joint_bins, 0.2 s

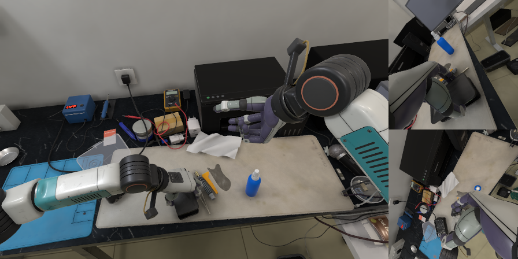R joints 83 83 -47 111 107 -81 132, 497 -309 341, 40 85 -34, 21 -45 -87, 69, tips 15 6 122, 24 89 123, 6 89 123, -8 31 79, -18 32 70. L joints 79 10 -85 96 64 -57 10, 463 -186 48, 3 2 -100, -25 97 1, 65, tips 14 -6 122, 24 -85 123, 6 -86 123, -8 -29 64, -17 -31 56. Torso joints 296. Camera 155 -217 687, 68 -3 -74, -11 -99 -5

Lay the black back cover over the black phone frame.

128 128 128 128 128 128 128 189 128 128 128 128 128 128 128 128 128 128 128 128 128 128 128 127 128 128 128 128 128 128 137 128 128 128 128 128 128 128 128 128 128 128 128 128 128 128 128
